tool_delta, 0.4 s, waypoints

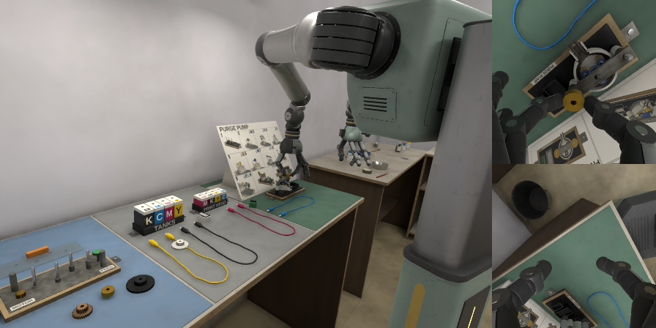R 454 280 1227, -1 100 1, 35 1 -94, 50, tips 0 -35 145, 23 103 129, 0 33 147, -23 101 131. L 199 339 1168, 1 100 1, -99 1 -10, 20, tips 0 20 144, 23 -77 145, 0 -18 146, -23 -79 144. Base. Camera 427, 2 26 97, 100 -7 0

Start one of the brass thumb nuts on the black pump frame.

R500500500500500500501t500500500i500500500m500499500r500501499 L501500500499500597486t500494498i500500500m500511496r500500500 B500500500
